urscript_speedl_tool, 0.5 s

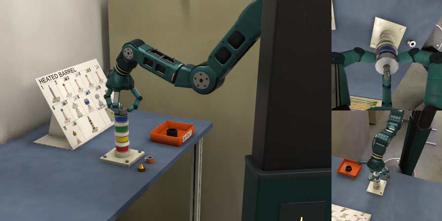R -156 479 1396, 0 100 0, 78 0 -63, 43, tips 0 -30 136, 26 15 136, -26 15 136. Base. Camera 652, 0 32 95, 100 0 0

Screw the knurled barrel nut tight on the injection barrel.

speedl(in_tool([0.000, -0.001, 0.000, 0.00, 0.00, 0.19]), a=5)
rq_move(217)
set_thumb([0.000, 0.012, 0.000])
set_index([-0.011, -0.004, 0.001])
set_middle([0.010, -0.005, 0.000])
set_base([0.000, 0.000, 0.000])
